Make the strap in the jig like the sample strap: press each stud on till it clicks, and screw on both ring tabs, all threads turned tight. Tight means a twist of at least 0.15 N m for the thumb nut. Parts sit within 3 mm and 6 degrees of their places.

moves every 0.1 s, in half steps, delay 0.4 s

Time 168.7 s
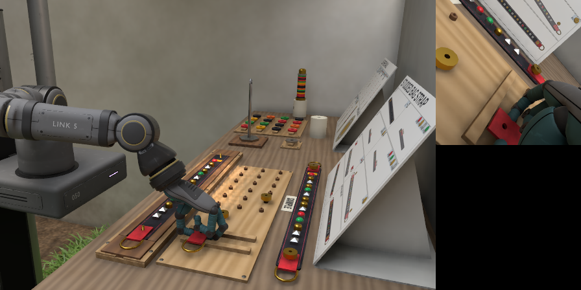C517 R490585404500600500594500467013t514521591i515556592m506537555e387532423

R505476566500448500500e497520497
R506484589500428500500e507530495
R507492604502416499500e513536495
R510496611502410499500e528542496
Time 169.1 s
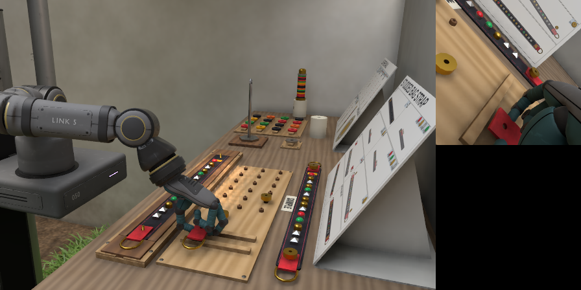C517 R490582406500600500595500470013t514521591i515556592m506537554e387531423

R509498614502408499500e542544498
R509498616500408500500e556538501
R509498616500408500500e565532504
R509498616501408502500
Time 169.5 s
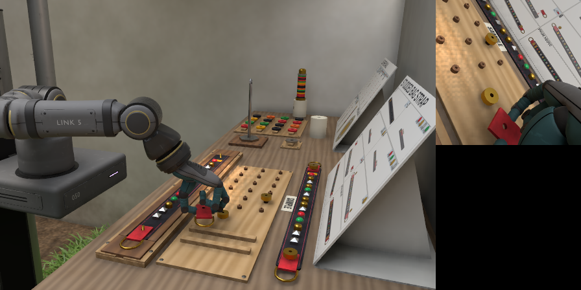C517 R491580420500600500599500510013t514521591i515556592m506537554e387535422

R509498616503408501500
R509498614503408501500
R509498614502408499500e594514530
R509498614500408500500e601510540
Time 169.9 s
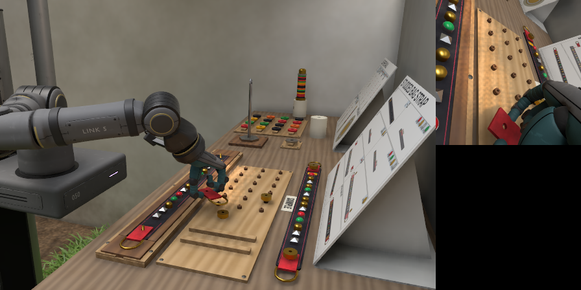C517 R493579440500600499580500560013t514521591i515556592m506537554e395542422

R509498614500408500500e600508549
R507496616500408500500
R507498614500410500500
R507498614500410500500
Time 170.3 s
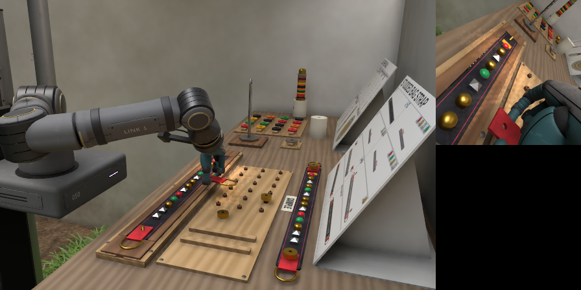C517 R495579459500600500537500593013t514521591i515556592m506537554e409544425

R509498614500410500500
R509496614500408500500
R507496614500408500500t502508497m500501499
R507498614500408500500e575464639
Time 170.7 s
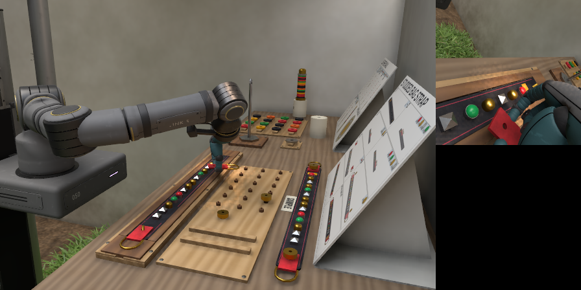C517 R497579479500600500484500599013t514521591i515556592m506537554e427544434

R507498608500414500500e561460646
R508496599500422500500e543460650
R505496581501436497500e527474628
R504496558501454497500e512482600
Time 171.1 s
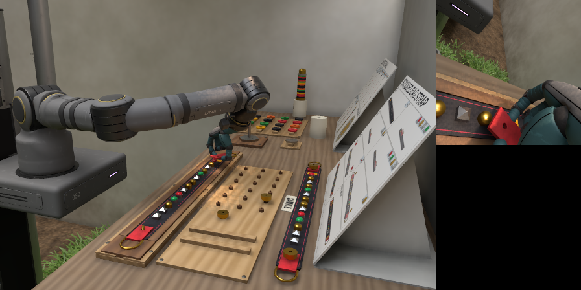C517 R499578498500600500435500576013t515521591i515556592m506538553e444541451

R501496533501472497500
hold
hold
hold
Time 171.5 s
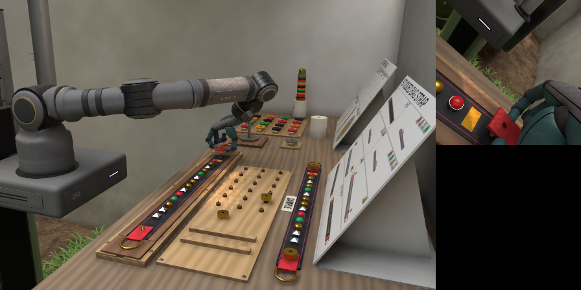C517 R500578515499600500408499540013t515521591i515556592m506538553e453535476

hold
R498504488501496497500
R495508480501492497500
R494512479504492499500
R497514484e497492484
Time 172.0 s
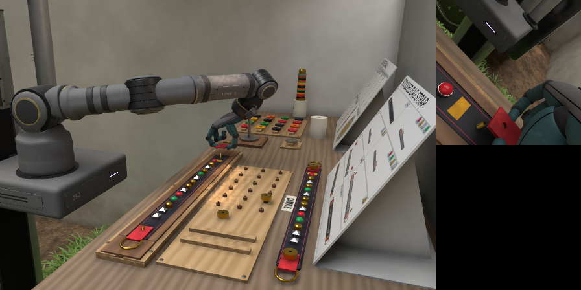C517 R501578518500600500405500532013t515521591i515556592m506538553e454534484

R499514490502498499500e499494490
R499512496
R499514498
R499514498
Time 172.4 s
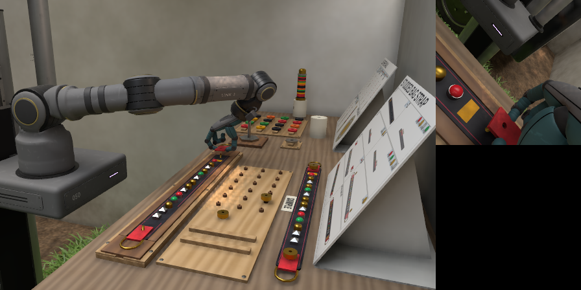C517 R500579515501600502404500529013t515521591i515556592m506538553e453534481

R499510498
hold
hold
Rt500506498i500492497
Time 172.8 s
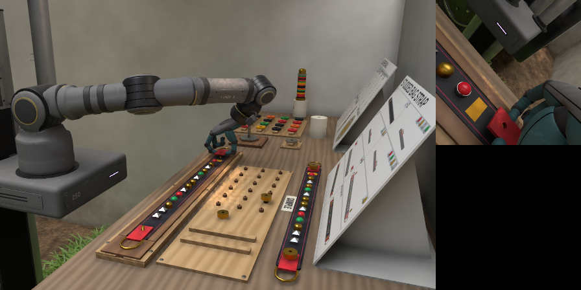C517 R500582515501600502404501528013t515521591i515556592m506538553e453533479

Rt500502499i500497499
Rt500499500i500501500
Ri501501500
Rt499498500i500502500
Rt499497500i500502500
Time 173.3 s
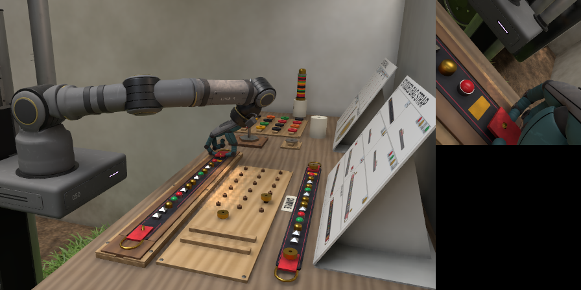C517 R500583514501600502404501528013t515521591i515556592m506538553e453534479

Rt500495500i500504500
Rt500496500i500504500
hold
Rt500498500i500503501
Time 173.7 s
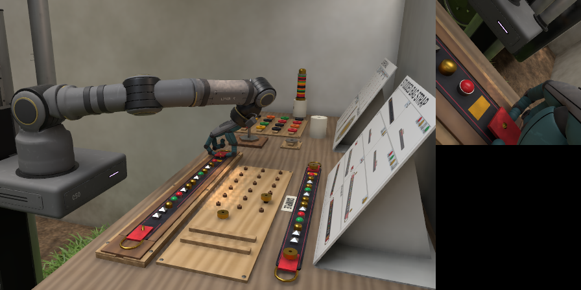C517 R500583515501600502404501528016t515519591i515558591m506538553e453534479

R499498498
R499492498t500500499
R499482498t499503499i499501500m500499510
R499462498i499497499
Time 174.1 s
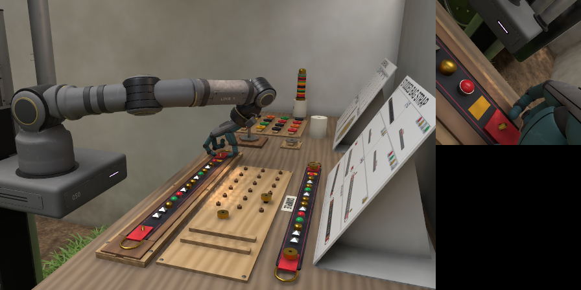C517 R500583515501600502404501528023t515514591i515561591m506538553e453534479

R499446498t499505499i500493498m500499505
R500452500t499501500i499500500m499500502
hold
Rt500499501
R499498498m500500501
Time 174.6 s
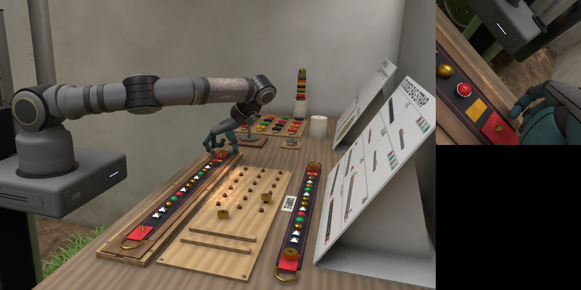C517 R500581514501600502404501528021t514516590i514562592m506537560e453533479

hold
hold
hold
Rt500500501i500501502
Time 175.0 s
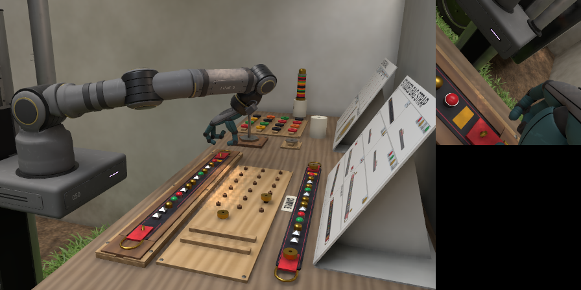C517 R500575515501600502404501528020t514517591i514562592m505536562e453530480

Rt500496506i500506508m500501509
Rt501486512i502516513m499510527
Rt502479512i505523510m499533539
Rt500478506i504519503m501550531
Ri505509500m501536516
Rt498493499m501521502
Ri502501500m501510499
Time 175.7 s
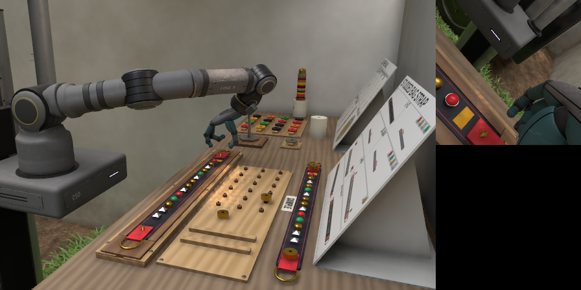C517 R500575515501600502404501528036t514508600i514575603m504540582e453530480

hold
Rm500504500
Rt500502501m500499500
R503492490500506500500t500510501i500494501m500492500
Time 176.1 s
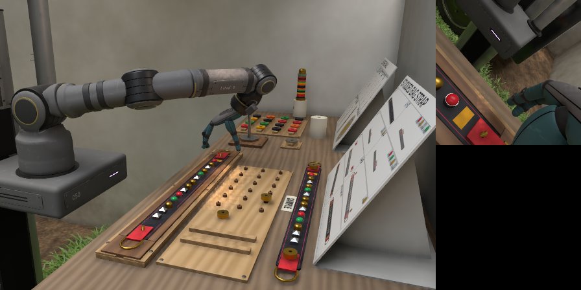C517 R500575515501600502404501528081t513490603i520589604m505584606e453530480

R507482478500514500500t500511501i500489501m500488500
R518480449501536502500t500511500i500487500m500487500
R527488416501560502500t500509500i500489500m500488500
R538498387501582502500i500488500m500488500
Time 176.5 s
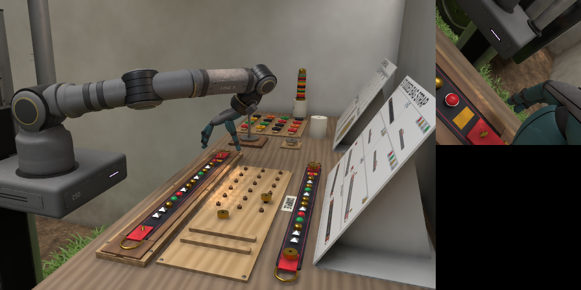C517 R500575515501600502404501528081t513491604i520589604m505588605e453530480

R544504372501592502500t500504498i500488500m500489500
R546506367501596502500t500508500i500495500m500495500
R547506364501596502500t500502500i500499500m500499500
R545506365499596503500t500505500i500498500m500498500
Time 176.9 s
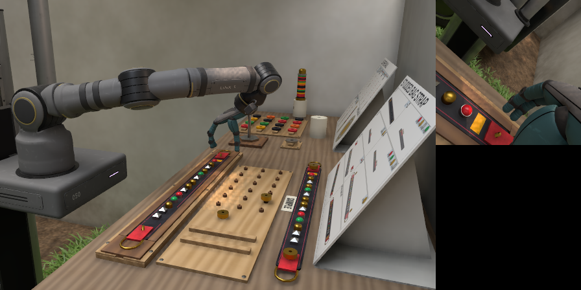C517 R503572505501600502413500550055t513505605i520573605m505572605e452529476

R546506367498598501500t500502500m500498500
R546508367498598501500t500505500
R548506366500598500500t500503500i500498500m500499500
R546506373500592500500t500509499i500495499m500496499
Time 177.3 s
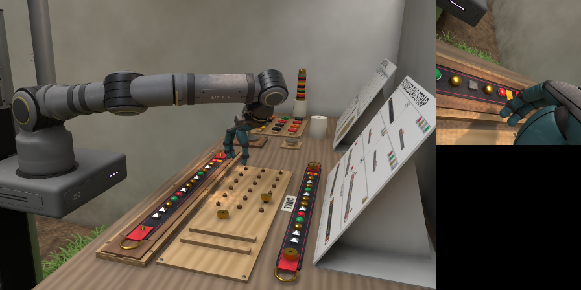C517 R510573483500600501453499588043t513510605i520566605m505565605e448530462

R541506383500582500500t500502500i500499500m500499500
R531506408497566499500i500502500m500501500
R522506437497546499500
R513504464497526499500
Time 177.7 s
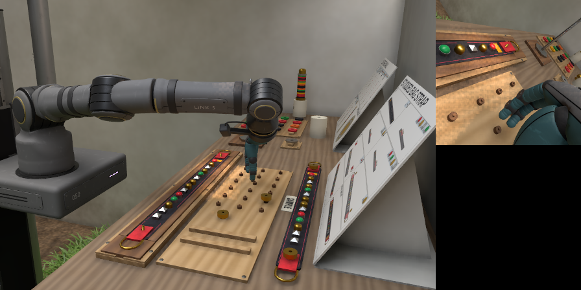C517 R518575460500600501510499600036t513514605i520563605m505563605e443531452

hold
R502500495500504500500
hold
hold
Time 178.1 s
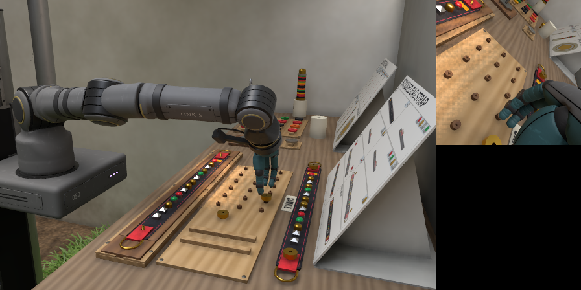C517 R522576445500600500545500589034t513516604i520563605m505563605e441532449

R500502500
R501512502
R501524502
R501524502
R500516500
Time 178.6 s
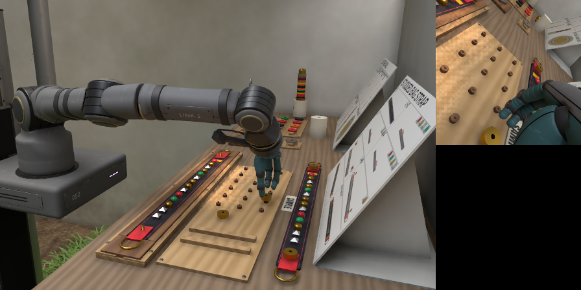C517 R523576444500600500548500588035t513516605i520564605m505563605e441533449

hold
R500502500
hold
hold
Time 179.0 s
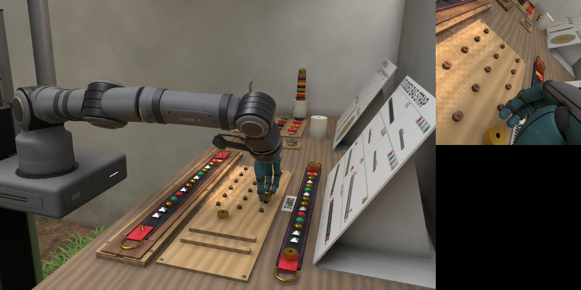C517 R523579444500600500548500588035t513516605i520564605m505563605e441534448

hold
Rt500505500i500495500m500496500
hold
Rt500505500i500495500m500496500
Rt500504500i500495500m500496500
Rt500504500i500495500m500496500
